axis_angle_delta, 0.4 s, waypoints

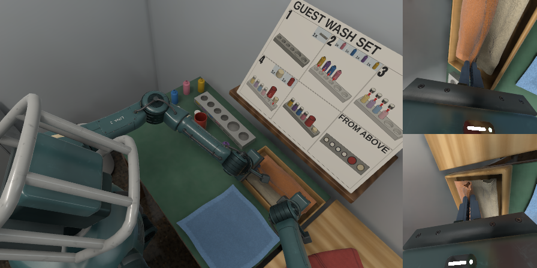R 595 -241 69, 64 0 -77, -77 0 -64, 4. L 595 -46 68, 64 -1 -76, -76 0 -64, 4. Base. Camera 112 -287 939, 38 44 -81, 79 -61 4

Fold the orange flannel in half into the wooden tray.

right position: -0.9 0.0 -1.0; rotation: 0.03 1.00 0.00 4.5; gripper: 0.0
left position: -0.9 0.0 -0.9; rotation: 0.07 1.00 0.00 4.5; gripper: 0.0
base: 0.0 0.0 0.0
